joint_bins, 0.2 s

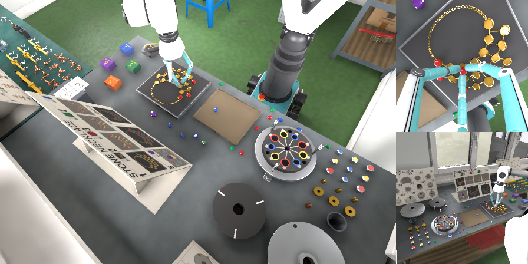R joints 113 73 -98 111 -87 91 24, 489 -317 53, 0 0 -100, -97 -26 0, 11, tips 0 -9 199, 12 7 200, -11 7 199. Torso joints 187. Base. Camera 898 60 668, -37 -29 -88, -51 86 -7

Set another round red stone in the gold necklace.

124 129 126 128 125 124 128 0 128 128 128 128 128 128 128 128 128 128 128 128 128
